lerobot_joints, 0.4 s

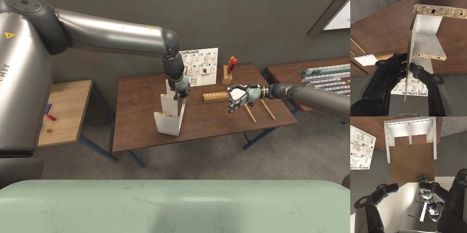R joints 74 62 -106 72 -8 59 -35, 608 -297 324, 22 91 -35, -97 23 -1, 40, tips 0 -30 129, 23 101 130, 0 28 130, -23 103 129. L joints 105 11 -112 92 -57 -1 70, 598 -34 354, 28 -17 -94, 22 97 -11, 0, tips 0 8 144, 23 -5 146, 0 -6 145, -23 -6 146. Torso joints 922. Base. Head 0 57. Camera 126 -3 855, 54 0 -84, 0 -100 0
{"right_j1.pos": 74.2, "right_j2.pos": 62.5, "right_j3.pos": -105.8, "right_j4.pos": 72.2, "right_j5.pos": -8.3, "right_j6.pos": 59.4, "right_j7.pos": -34.6, "right_grip.pos": 32, "right_thumb_x.pos": 0.0, "right_thumb_y.pos": -29.6, "right_thumb_z.pos": 128.7, "right_index_x.pos": 23.0, "right_index_y.pos": 101.2, "right_index_z.pos": 130.5, "right_middle_x.pos": 0.0, "right_middle_y.pos": 28.3, "right_middle_z.pos": 130.5, "right_ring_x.pos": -23.0, "right_ring_y.pos": 102.5, "right_ring_z.pos": 128.9, "left_j1.pos": 105.0, "left_j2.pos": 11.0, "left_j3.pos": -112.5, "left_j4.pos": 91.6, "left_j5.pos": -57.2, "left_j6.pos": -0.6, "left_j7.pos": 70.0, "left_grip.pos": 0, "left_thumb_x.pos": 0.0, "left_thumb_y.pos": 8.1, "left_thumb_z.pos": 143.6, "left_index_x.pos": 23.0, "left_index_y.pos": -5.2, "left_index_z.pos": 146.1, "left_middle_x.pos": 0.0, "left_middle_y.pos": -5.8, "left_middle_z.pos": 145.4, "left_ring_x.pos": -23.0, "left_ring_y.pos": -6.3, "left_ring_z.pos": 145.7, "t1.pos": 922.4, "forward.pos": 0.0, "left.pos": 0.0, "turn_left.pos": 0.0, "pan.pos": 0.0, "tilt.pos": 57.3}

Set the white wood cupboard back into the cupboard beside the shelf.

{"right_j1.pos": 74.2, "right_j2.pos": 62.5, "right_j3.pos": -105.8, "right_j4.pos": 72.2, "right_j5.pos": -8.3, "right_j6.pos": 59.4, "right_j7.pos": -34.6, "right_grip.pos": 32, "right_thumb_x.pos": 0.0, "right_thumb_y.pos": -29.3, "right_thumb_z.pos": 128.6, "right_index_x.pos": 23.0, "right_index_y.pos": 103.0, "right_index_z.pos": 128.7, "right_middle_x.pos": 0.0, "right_middle_y.pos": 27.6, "right_middle_z.pos": 131.1, "right_ring_x.pos": -23.0, "right_ring_y.pos": 102.5, "right_ring_z.pos": 129.6, "left_j1.pos": 100.0, "left_j2.pos": 10.1, "left_j3.pos": -114.9, "left_j4.pos": 89.7, "left_j5.pos": -53.6, "left_j6.pos": -4.9, "left_j7.pos": 68.4, "left_grip.pos": 0, "left_thumb_x.pos": 0.0, "left_thumb_y.pos": -24.1, "left_thumb_z.pos": 122.4, "left_index_x.pos": 23.0, "left_index_y.pos": 16.8, "left_index_z.pos": 133.9, "left_middle_x.pos": 0.0, "left_middle_y.pos": 15.9, "left_middle_z.pos": 133.4, "left_ring_x.pos": -23.0, "left_ring_y.pos": 17.5, "left_ring_z.pos": 130.9, "t1.pos": 922.6, "forward.pos": 0.0, "left.pos": 0.0, "turn_left.pos": 0.0, "pan.pos": 0.1, "tilt.pos": 57.3}
